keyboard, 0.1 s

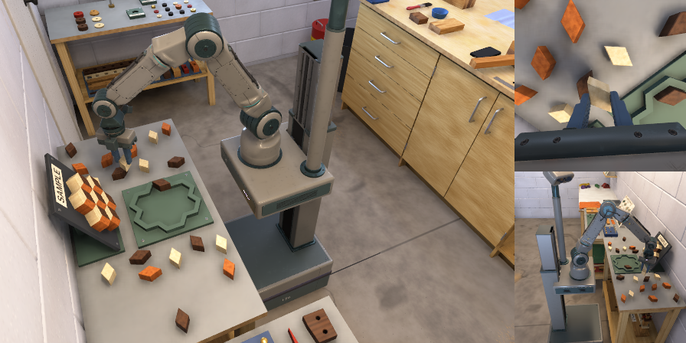R -427 905 949, -1 100 0, 98 1 -20, 30. Base. Camera 993, 1 71 70, 100 -2 0

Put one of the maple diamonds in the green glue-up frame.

> d17 f1 s14 q1 x8
